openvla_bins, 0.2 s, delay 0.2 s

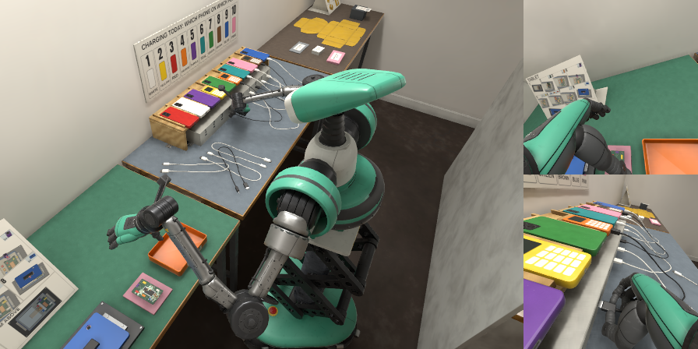R -142 -300 1652, -42 45 79, 52 -59 62, 4, tips 16 33 106, 18 60 108, 6 45 63, -10 43 56, -22 42 51. L -347 175 933, -6 56 83, 100 7 2, 96, tips 15 12 123, 21 -106 124, 4 -106 125, -13 -107 122, -28 -104 102. Base. Camera 1014, 6 -70 -72

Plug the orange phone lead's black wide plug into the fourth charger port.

126 127 129 139 116 143 0 128 128 128 128 128 128 128 128 128 128 128 128 128 128 128 128 128 128 128 128 128 255 128 128 128 128 128 128 128 128 128 128 128 128 128 128 128 128 128 128
